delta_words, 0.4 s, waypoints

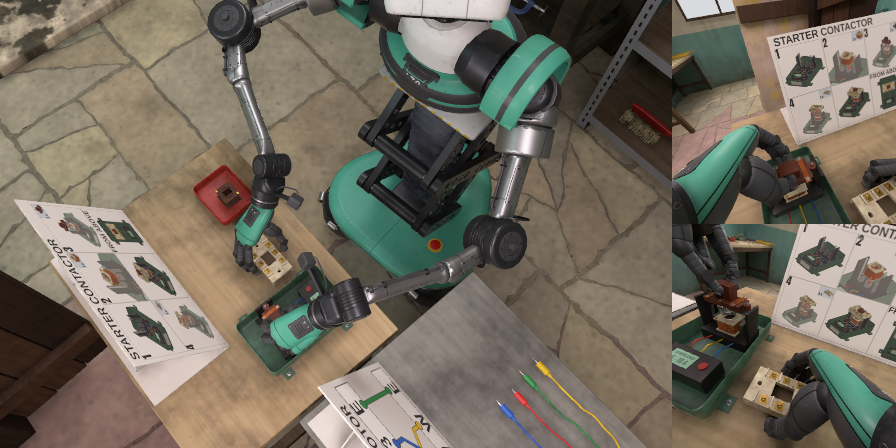R -166 1394 531, 27 91 -31, -76 0 -65, 65, tips 15 6 125, 21 87 126, 4 86 126, -13 87 122, -27 86 109. L -131 1294 362, -29 89 35, 77 -1 64, 15, tips 16 -31 124, 24 -61 125, 7 -61 125, -10 -43 56, -22 -42 51. Base. Camera 2217, -1 92 40, 100 1 0

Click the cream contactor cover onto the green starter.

R right 0 close 27t500513499i500490499m500491499r500489500l500491500 L down 17 close 15t500495499i500502499m500502499r500500500l500500500
